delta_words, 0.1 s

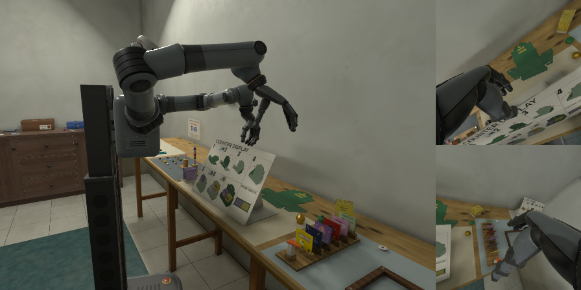R 186 116 840, 0 100 0, 98 0 -19, 96, tips 17 -13 122, 29 106 123, 6 107 125, -18 107 121. L 141 235 1165, -33 91 -24, -74 -41 -53, 35, tips 17 -21 124, 26 -72 125, 6 -73 125, -15 -72 121. Base. Camera 518, 0 21 98, 100 -2 0

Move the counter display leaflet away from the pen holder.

R right 0 L left 10 down 16 near 6 close 8t500496500i500504500m500505500r500504500 B500500500
